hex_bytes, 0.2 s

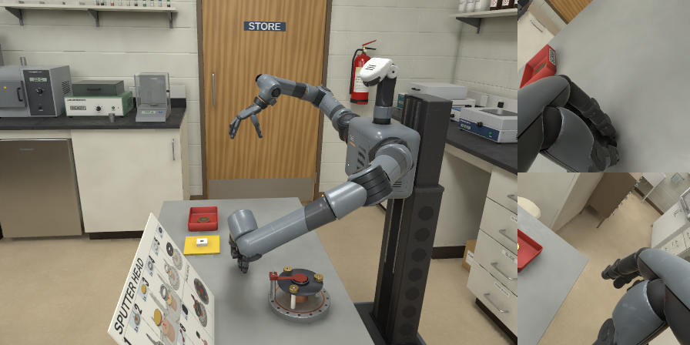R -47 391 1618, -1 100 1, -99 0 -10, 96, tips 17 -13 122, 29 106 123, 6 107 125, -18 107 121. L -34 665 1047, -1 100 1, 12 1 -99, 9, tips 17 -31 123, 24 -57 125, 6 -57 124, -13 -40 65. Base. Camera 681, 1 33 95, 100 -2 0

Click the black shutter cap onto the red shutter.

8008008008008008000008008008008008008008008008008008008008008027B6800800800FFF8008008008008008008008157F77FF7FF7DF800800800
